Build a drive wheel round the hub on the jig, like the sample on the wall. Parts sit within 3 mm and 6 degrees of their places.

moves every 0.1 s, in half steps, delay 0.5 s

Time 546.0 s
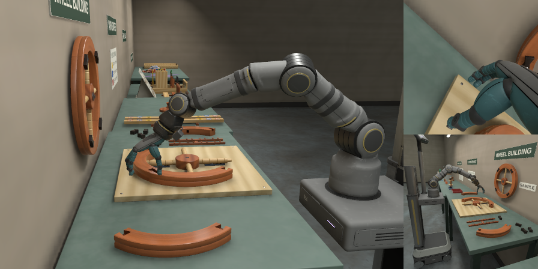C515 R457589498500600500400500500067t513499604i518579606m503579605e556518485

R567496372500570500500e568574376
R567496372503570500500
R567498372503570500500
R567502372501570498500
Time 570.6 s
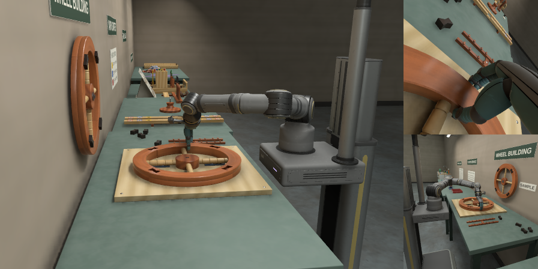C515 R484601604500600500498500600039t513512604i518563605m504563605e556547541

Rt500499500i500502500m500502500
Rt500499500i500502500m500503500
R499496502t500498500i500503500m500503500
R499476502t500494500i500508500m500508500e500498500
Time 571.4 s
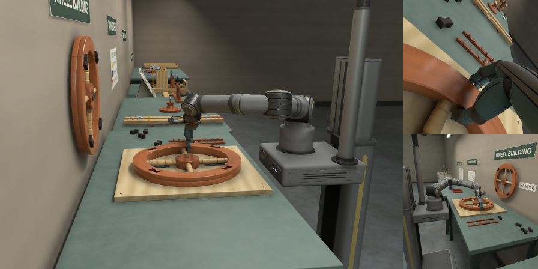C515 R484601604500600501498499600044t512509604i518565605m504566606e556547541

R413470594500512500500
R401486604500512500500
R398498607500512500500
R398510607502512501500
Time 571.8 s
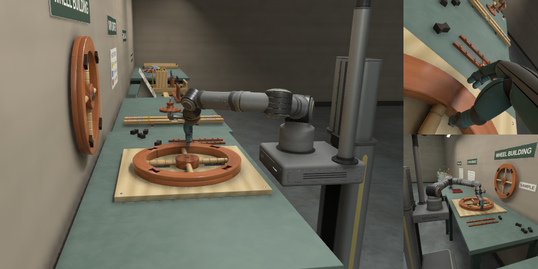C515 R483596605500600501499499600063t512501605i518576606m504576606e556546542

R404524604500510503500
R417542589500510503500
R435558571499508502500
R459566544499506502500
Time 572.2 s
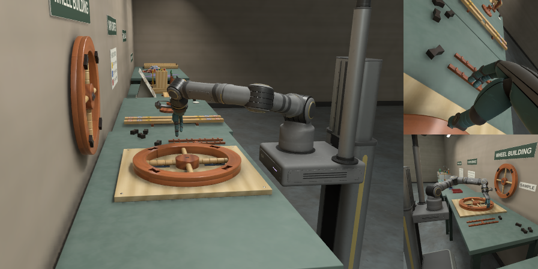C515 R470589618501600500505500600064t512501605i518578605m504577606e541544554

R479564524499504502500
R491544508
hold
hold
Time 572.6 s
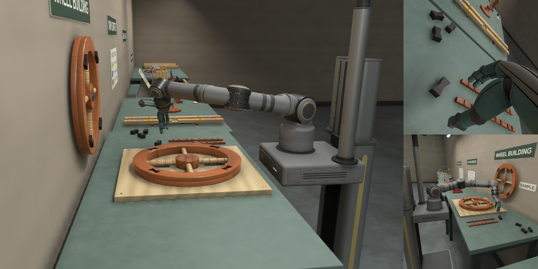C515 R454592634501600501512499599064t512501605i518578605m504577606e526549578

hold
hold
R501510498t500505500i499495500m500495500
R501522498t500511500i499489500m500489500
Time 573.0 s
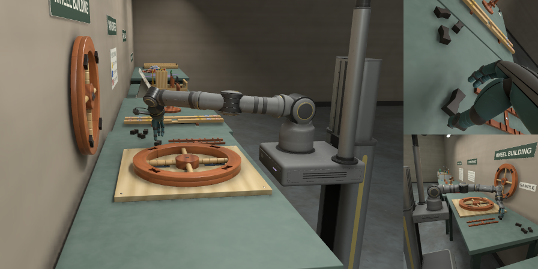C515 R449602640501600500515500599064t512501605i518578605m504577606e523555591

R501526498t500511500i500489500m500488500
R500522500t500511500i500489500m500488500
Rt500510500i500493500m500494500
Rt500508500i500494500m500494500
Rt501503499i500496499m500497499
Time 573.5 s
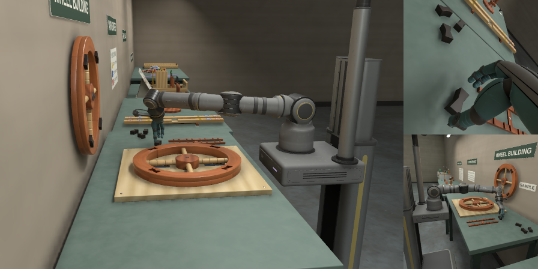C515 R449603640500600500515500599059t512503605i518575606m504575606e523556591

Rt502517496i500487497m500492497
Rt503530491i499480494m500488496
Rt503534488i499478493m500488495
Rt503535488i499477493m500486496
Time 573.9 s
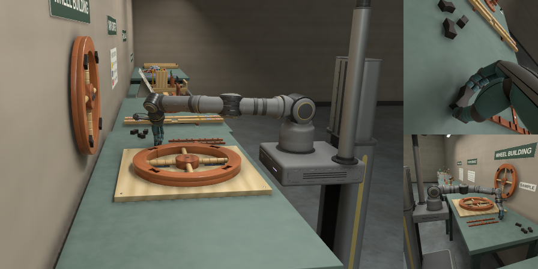C515 R449607640500600500515500599037t512514605i518563606m504563606e523557590

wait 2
Rt502533489i500478493m501487496
Rt502530490i500480494m501488496
Rt501527492i500482495m501489497
Rt501525493i500484496m500490497
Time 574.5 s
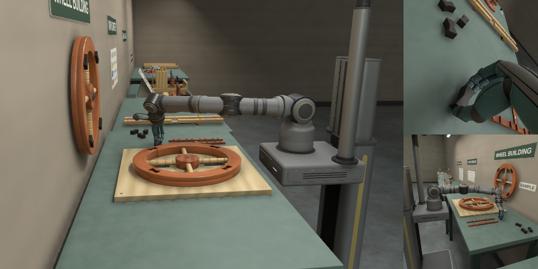C515 R449607640500600500515500599034t513515604i517561605m503561605e523557590

Rt501523494i500485496m500491497
R500486500t501522495i499486497
R500460500500496503500t501521495i499486497
R502430486500490503500e506470463
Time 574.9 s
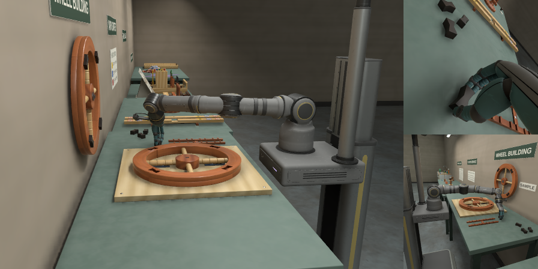C515 R449607640500600500515500599034t513515605i518561605m503561606e523557590

R506408460499480504500t501523494i500485496
R507408422499470504500t501526493i500484495m501490497
R512424386498462506500t502528492i500482495
R513450360498458506500t502529492i499482495m501489497
